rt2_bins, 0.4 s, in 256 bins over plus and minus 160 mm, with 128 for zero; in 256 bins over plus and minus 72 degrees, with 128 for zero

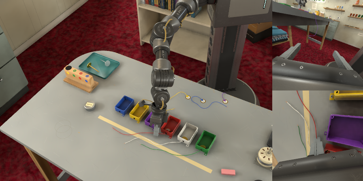R 687 -560 868, 29 -15 -94, -89 31 -33, 0. L 473 137 744, -14 -98 -13, -99 14 -3, 110. Camera 1514 -609 2062, -68 -2 -73, 7 99 -8

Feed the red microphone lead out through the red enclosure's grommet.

0 136 130 128 122 122 136 255 128 128 128 128 128 128 0
